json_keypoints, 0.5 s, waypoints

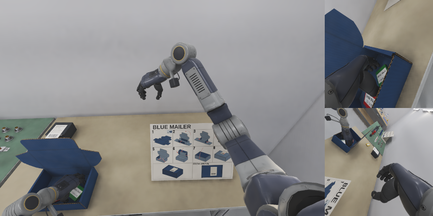R 616 -101 1255, 25 -3 -97, 29 96 4, 45, tips 15 17 125, 21 77 125, 4 77 125, -12 77 122, -27 80 109. L 471 313 881, 19 17 -97, -74 67 -3, 71, tips 15 -4 125, 21 -90 126, 4 -89 125, -13 -88 122, -28 -91 109. Base. Camera 117 -21 1592, 75 -20 -62, -26 -97 0
{"right": {"points": [585.3, -96.8, 1370.7, 606.5, -131.6, 1253.3, 625.1, -69.6, 1256.1], "thumb": [15.0, 17.1, 124.6], "index": [20.9, 77.0, 125.2], "middle": [4.0, 76.7, 125.3], "ring": [-12.4, 77.5, 121.9], "little": [-27.1, 79.5, 109.4]}, "left": {"points": [448.5, 292.6, 997.5, 437.2, 343.4, 880.2, 504.7, 282.6, 882.6], "thumb": [14.6, -4.0, 124.5], "index": [21.1, -90.4, 125.8], "middle": [4.3, -89.4, 124.8], "ring": [-12.5, -88.0, 121.9], "little": [-27.7, -90.6, 108.7]}, "base": [0.0, 0.0, 0.000]}

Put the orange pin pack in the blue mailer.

{"right": {"points": [584.4, -97.0, 1370.5, 606.4, -132.0, 1253.2, 624.9, -69.9, 1256.1], "thumb": [14.6, 16.2, 123.9], "index": [20.9, 76.8, 125.1], "middle": [4.0, 76.1, 125.5], "little": [-27.1, 79.0, 109.3]}, "left": {"points": [449.2, 293.2, 1016.6, 437.2, 344.6, 899.4, 505.2, 282.5, 901.4], "thumb": [14.6, -3.6, 124.4], "index": [21.1, -91.3, 125.7], "middle": [4.4, -90.8, 124.7], "ring": [-12.5, -89.9, 121.8], "little": [-27.7, -92.3, 108.5]}, "base": [-0.1, -0.1, 0.000]}
